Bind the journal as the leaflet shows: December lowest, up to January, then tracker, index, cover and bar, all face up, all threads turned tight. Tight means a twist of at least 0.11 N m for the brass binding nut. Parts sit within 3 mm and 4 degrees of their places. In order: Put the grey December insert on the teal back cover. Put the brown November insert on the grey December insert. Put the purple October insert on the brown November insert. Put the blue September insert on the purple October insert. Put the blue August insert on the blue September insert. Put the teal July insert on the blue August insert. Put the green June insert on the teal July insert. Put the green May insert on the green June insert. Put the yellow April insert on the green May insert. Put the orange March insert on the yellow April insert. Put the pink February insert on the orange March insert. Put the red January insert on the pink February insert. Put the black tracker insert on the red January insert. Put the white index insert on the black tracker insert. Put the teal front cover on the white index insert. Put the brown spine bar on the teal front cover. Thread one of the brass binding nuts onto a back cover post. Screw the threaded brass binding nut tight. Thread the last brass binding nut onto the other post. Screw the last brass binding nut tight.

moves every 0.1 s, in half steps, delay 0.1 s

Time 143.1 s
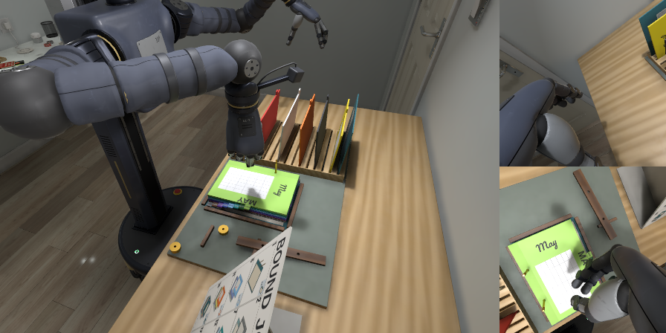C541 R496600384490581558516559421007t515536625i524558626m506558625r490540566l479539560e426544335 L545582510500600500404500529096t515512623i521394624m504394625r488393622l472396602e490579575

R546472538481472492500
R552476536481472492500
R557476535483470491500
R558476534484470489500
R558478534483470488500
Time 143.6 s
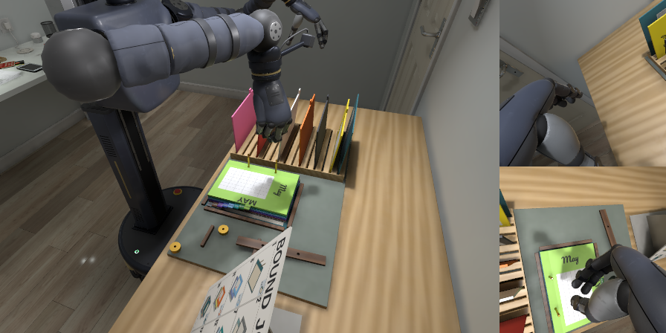C541 R510593393482590539542543420007t515536625i524558626m506558625r490540566l479539560e441536345 L545582510500600500404500529096t515512623i521394624m504394625r488393622l472396602e490579575

R557478535482470489500
R557478535482470489500e541476547
R558478536483470488500
R561482537485470486500
R569492541486470488500
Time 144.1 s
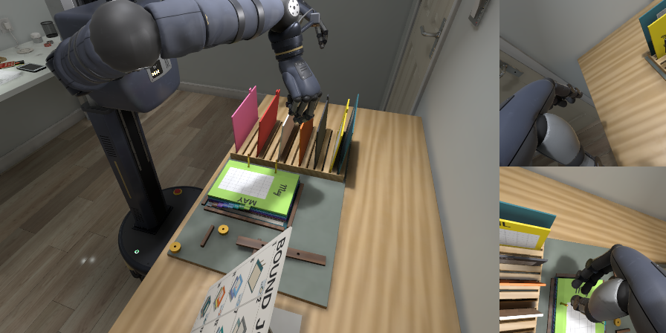C541 R526587402484597519567525430007t515536625i524558626m506558625r490540566l479539560e453530357 L545582510500600500404500529096t515512623i521394624m504394625r488393622l472396602e490579575

R575504546488470487500
R583512550492470486500
R588516553494468485500e545516556
R588518553492468483500
R584520551492470486500
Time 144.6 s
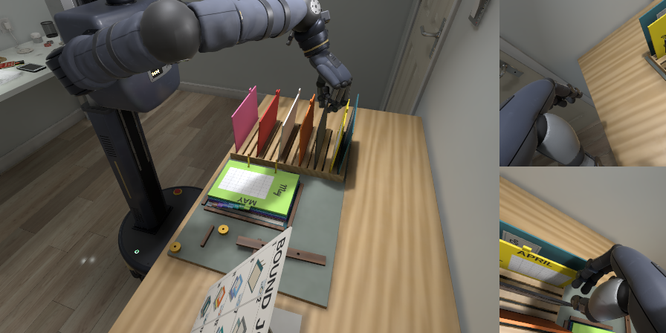C541 R548589414492600505587510451007t515536625i524558626m506558625r490540566l479539560e465533371 L545582510500600500404500529096t515512623i521394624m504394625r488393622l472396602e490579575

R571524547493476488500
R553524540497482490500
R531520527500490493500
R514512515
R504506505
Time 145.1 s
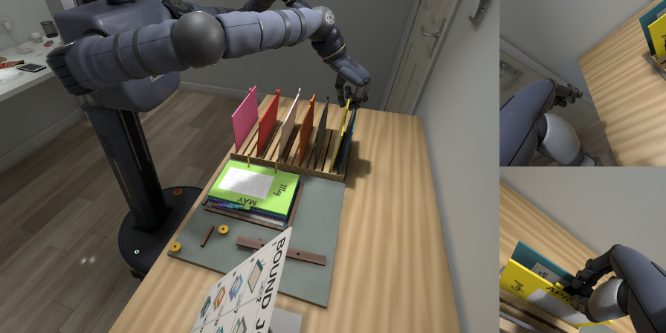C541 R563595424499600500594501466007t515536625i524558626m506558625r490540566l479539560e474540384 L545582510500600500404500529096t515512623i521394624m504394625r488393622l472396602e489578575

hold
R500500500500500500500
R499500498
R499502498499500498500
R496508498495500486500
R494514499491500474500e489486483
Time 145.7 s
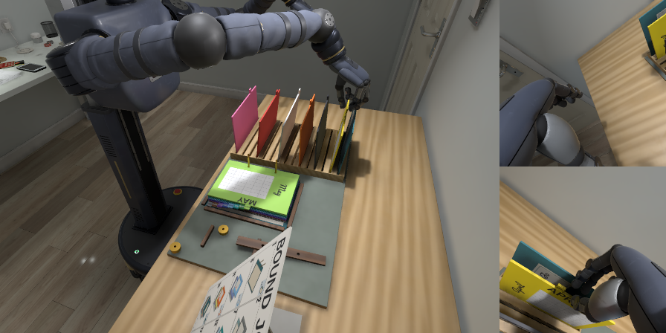C541 R563596424501600499594499466007t515536625i524558626m506558625r490540566l479539560e474541384 L545582510500600500404500529096t515512623i521394624m504394625r488393622l472396602e489578575

R493520500489500468500
R491526502489500466500
R494526502489500466500
R496524501490500470500
R497520502494500482500
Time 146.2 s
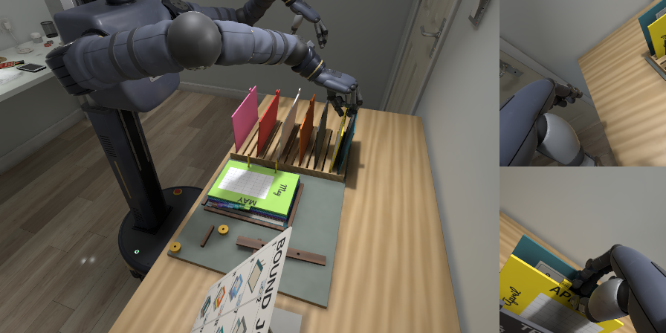C541 R562601424528595490590470468007t515536625i524558626m506558625r490540566l479539560e473540380 L545582510500600500404500529096t515512623i521394624m504394625r488393622l472396602e489578575

R498516501499500496500e504504505
R497508500504500512500
R496502501508500527500
R496500501511500532500
R494500502513500533500
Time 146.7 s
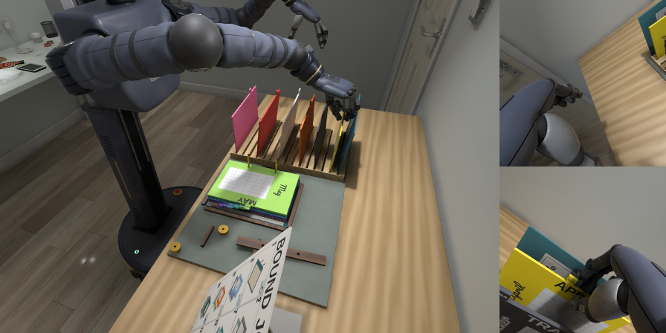C541 R561604425523597491591475468007t515536625i524558626m506558625r490540566l479539560e473540381 L545582510500600500404500529096t515512623i521394624m504394625r488393622l472396602e489578575

R494500502513500533500
R494500502510500530500
R497500502506500518500
hold
hold
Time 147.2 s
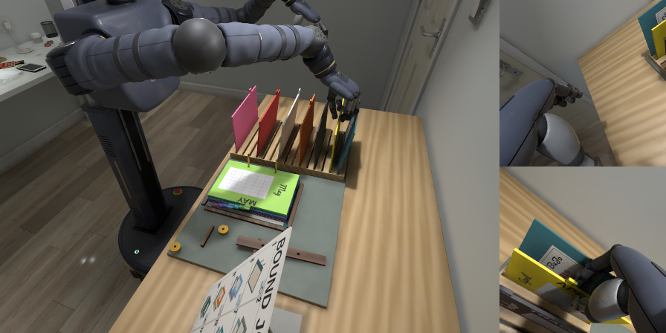C541 R559605426500600500594500466007t515536625i524558626m506558625r490540566l479539560e474542382 L545582510500600500404500529096t515512623i521394624m504394625r488393622l472396602e489578575

R499500498500500500500
Rt500505500i500494500m500496501
hold
Rt500506500i500493499m500495500
R500500500t501507498i499494498m500496498
Rt502520491i497489495m499491494r500500498l500500498
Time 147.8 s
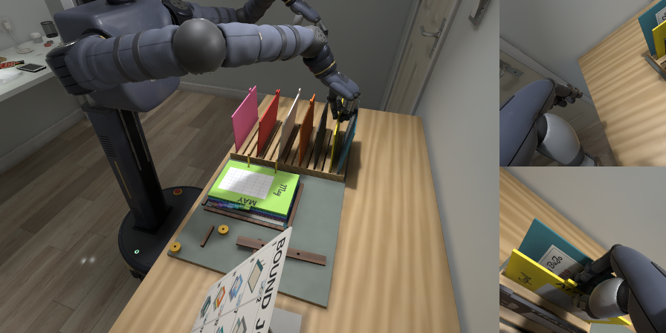C541 R559605425500600500594500466001t515539625i525555627m506555626r490540566l479539560e474542382 L545582510500600500404500529096t515512623i521394624m504394625r488393622l472396602e489578575

Rt504532483i495483492m499485491r500500497l501500497
Rt505535480i495481491m499484490
Ri495481491r500500497l501501497
Rt505534482r500500497
Rl500500498
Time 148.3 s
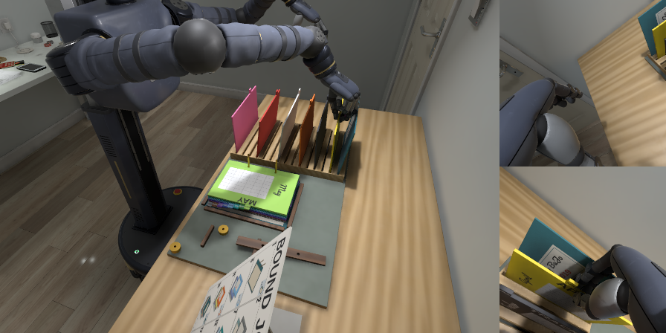C541 R559605426500600500594500466000t514541624i522554626m505554625r490540562l479539557e474542382 L545582510500600500404500529096t515512623i521394624m504394625r488393622l472396602e489578575

Rr500500497l500500498
Rl502498502
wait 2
Rl501498503
hold
Rl502498503
hold
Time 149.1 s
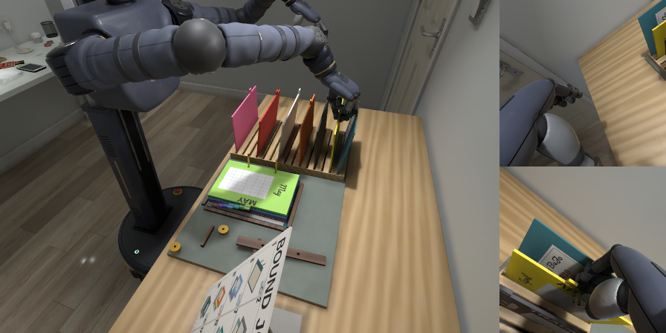C541 R559605425500600500594500466000t514541624i523553626m505554625r491540559l481536559e474542382 L545582510500600500404500529096t515512623i521394624m504394625r488393622l472396602e489578575

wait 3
R500490500
R500480500e495482504
R500462500
R498444501
R497422500
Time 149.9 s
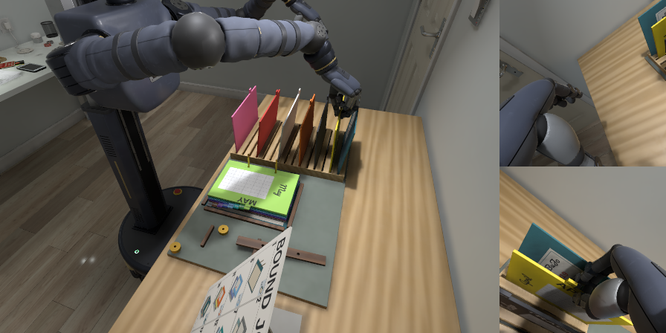C541 R559601426500600500594499466000t514541624i523553626m505554625r491540559l481535560e474540383 L545582510500600500404500529096t515512623i521394624m504394625r488393622l472396602e489579575

R499404498
R500394500e487456512
R500390500e487452520
R498388501
R496396498501502502500
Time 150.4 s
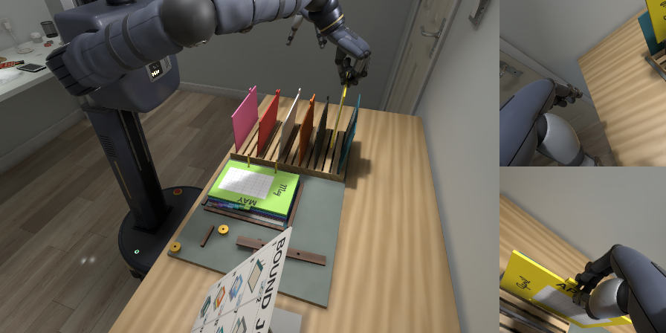C541 R559576425500600500594500466000t514541624i523553626m505554625r491540559l481535560e470529385 L545582510500600500404500529096t515512623i521394624m504394625r488393622l472396602e490579575

R490414490502506506500
R479436479503512508500
R466466465505518514500
R455492454509524518500e482486473
R449508446510528520500e479490463
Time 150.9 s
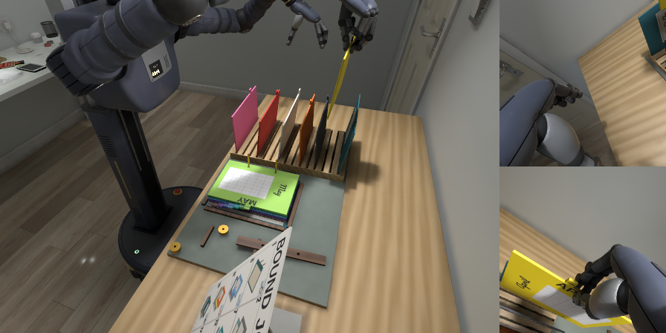C541 R554556422494600503591506459000t514541624i523553626m505554625r491540559l481535560e468522387 L545582510500600500404500529096t515512623i521394624m504394625r488393622l472396602e490579575

R446512443511528522500
R446514446513528520500
R446518446515528519500
R446520446515528519500
R448520444516528518500
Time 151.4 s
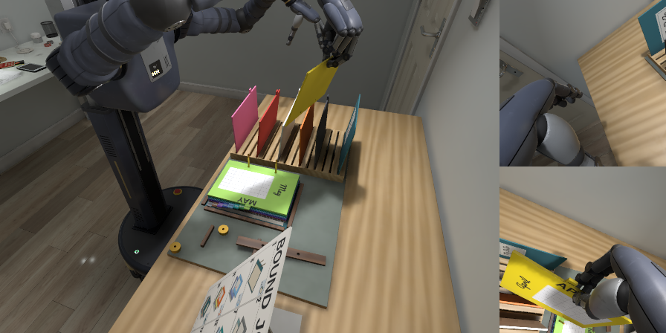C541 R540559408479596518574528439000t514541624i523553626m505554625r491540559l481535560e462522375 L545582510500600500404500529096t515512623i521394624m504394625r488393622l472396602e489579575

R446518446518528517500e466508445
R445518444518528517500
R442516444516528515500
R442516444518528514500
R445516444520528513500
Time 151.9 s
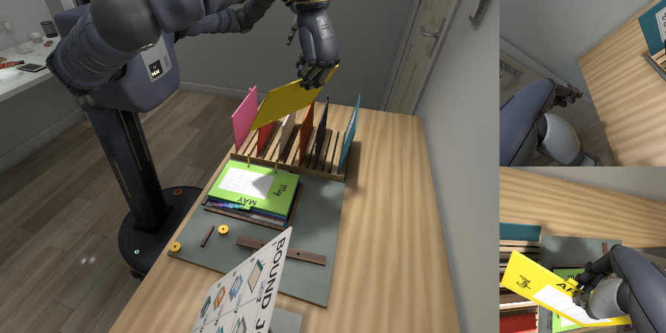C541 R525564394473588539551548428000t514541624i523553626m505554625r491540559l481535560e452525359 L545582510500600500404500529096t515512623i521394624m504394625r488393622l472396602e489579575

R446520446521528511500
R444526447521528511500e443526445
R442532444523528510500e436526446
R442540444522528509500e430538445
R440550445523528507500e426550446
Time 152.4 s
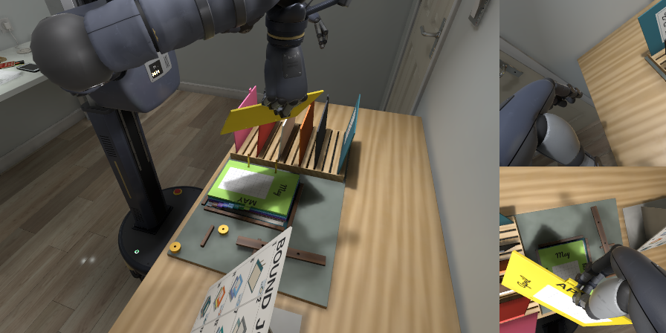C541 R510570380479575562526566429000t514541624i523553626m505554625r491540559l481535560e437532344 L545582510500600500404500529096t515512623i521394624m504394625r488393622l472396602e489579575

R442552446522528506500e424548452
R443548448524528505500e420544461
R445544451522526503500
R452542456524528502500
R466540468523528500500
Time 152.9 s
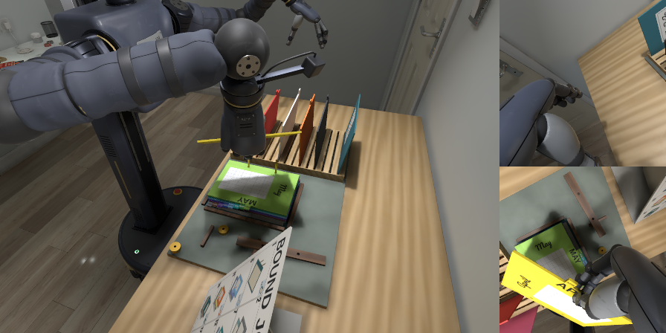C541 R495582366494559581505581441000t514541624i523553626m505554625r491540559l481535560e416545332 L545582510500600500404500529096t515512623i521394624m504394625r488393622l472396602e490579575

R479542483523528500500
R490544493522526499500
R493544498523528497500
R494546499525528496500
R496550498525526493500
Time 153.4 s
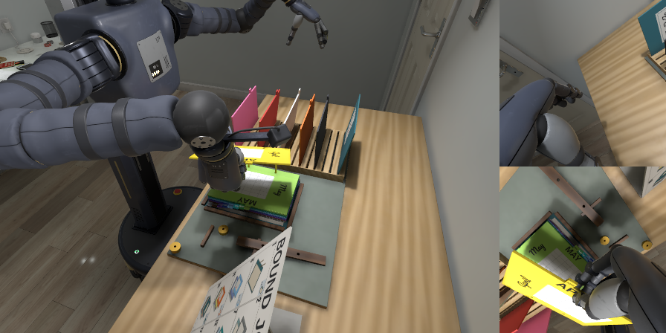C541 R490593362517540590493592460000t514541624i523553626m505554625r491540559l481535560e402554328 L545582510500600500404500529096t515512623i521394624m504394625r488393622l472396602e490579575

R497556500527518492500
R497556500527512492500
R499546498521506494500
R499534498514502495500
R500516500508500497500
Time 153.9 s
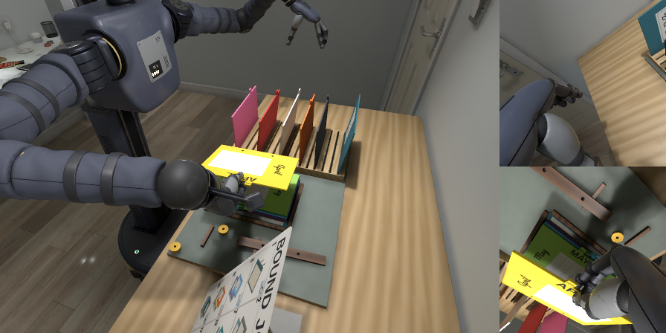C541 R490606362533518593494598483000t514541624i523553626m505554625r491540559l481535560e395561328 L545582510500600500404500529096t515512623i521394624m504394625r488393622l472396602e490579575

R500504500
hold
hold
R502506509500502500500
R505512516
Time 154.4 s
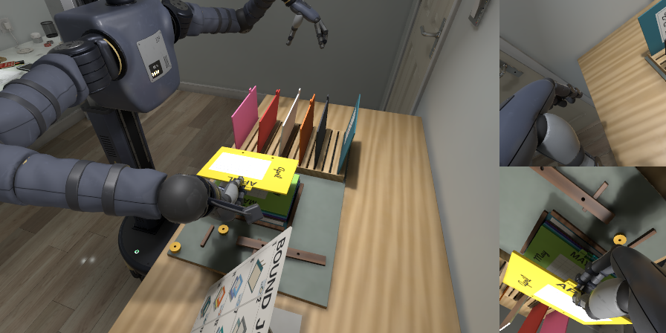C541 R490609362533514593495599487000t514541624i523553626m505554625r491540559l481535560e395562328 L545582510500600500404500529096t515512623i521394624m504394625r488393622l472396602e490579575

R505516524503502500500
R509516528503504500500
R508516524
R506514518502500499500e509498498
R503514510e509498498
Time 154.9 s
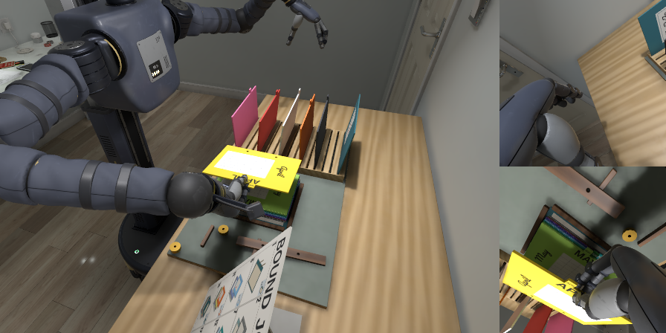C541 R492612367536513592495599488000t514541624i523553626m505554625r491540559l481535560e397562328 L545582510500600500404500529096t515512623i521394624m504394625r488393622l472396602e490579575

R501516504e507500500
R501518502e506504501
R501518502e504502499
R498514501
R498508501
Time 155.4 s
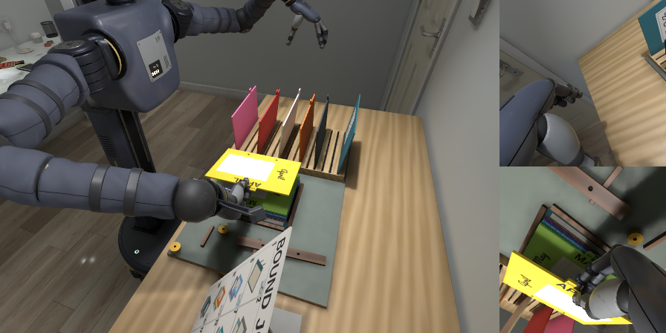C541 R493617369535512593495599489000t514541624i523553626m505554625r491540559l481535560e399562328 L545582510500600500404500529096t515512623i521394624m504394625r488393622l472396602e489578575

R500504500
hold
hold
hold
R500500503497500502500t502518493i498490496m500492496l500499501
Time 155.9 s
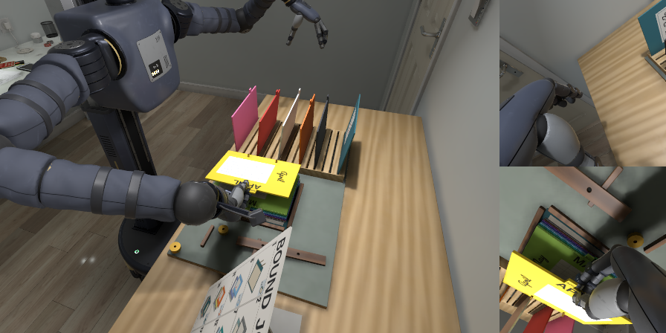C541 R493619369535512593495599489000t514541624i523553626m505554625r491540559l481535560e399563328 L545582510500600500404500529096t515512623i521394624m504394625r488393622l472396602e489578575

R502500506492500503500t500501500i500499500m500499500l500501500
R502504506484498505500t500499500i500502500m500501500l500501500
R502506506476498508500t500498500i500503500m500503500l501500500
R501510504470498510500t500498499l501500500
R500514503467498510500i500502500
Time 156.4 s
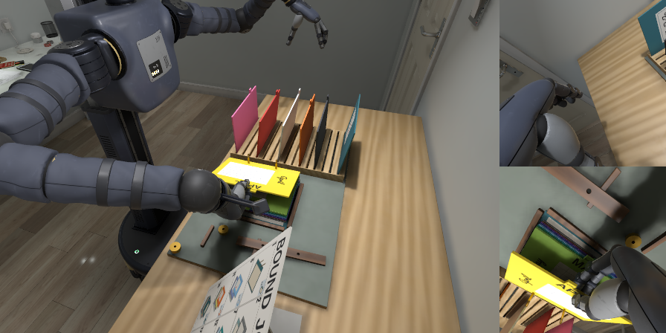C541 R493620370534524591491597477003t514538625i524556626m505556625r491540559l481535560e401561328 L545582510500600500404500529096t515512623i521394624m504394625r488393622l472396602e489578575

R499516498468498511500t500499500m500501500
R499518496472498509500
R497516490478500507500
R495512484485500506500
R493506480492500503500
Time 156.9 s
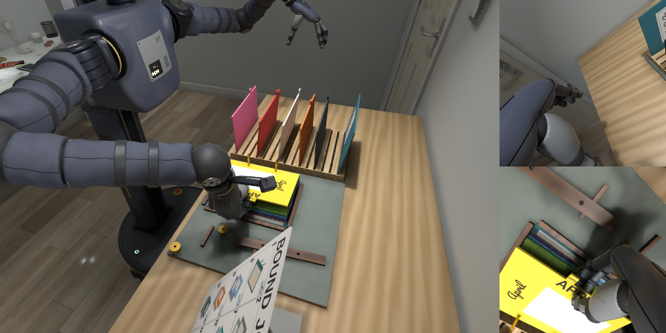C541 R493625369529550581484586453006t514536624i524558626m505558625r491540559l481535560e405559328 L545582510500600500404500529096t515512623i521394624m504394625r488393622l472396602e489578575

R490502477
R491498474
R491494474i500501500m500499500r500500502l500501500
R491480479t501500500l499502499
R495466486t501499500i500500499m501500500r499501504l499503500e486486501
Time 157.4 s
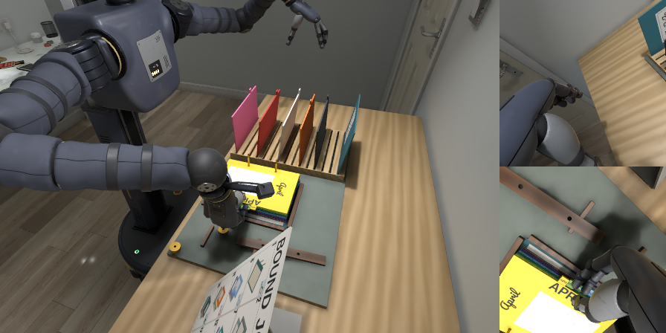C541 R490626363529553580482585450006t514536624i524558626m505558625r491540559l481535560e403559328 L545582510500600500404500529096t515512623i521394624m504394625r488393622l472396602e489578575

R497460492r499500504l499502499
R498464497l500501500
R499480498r500500502l500501500
Rr500500502
Rr500500502
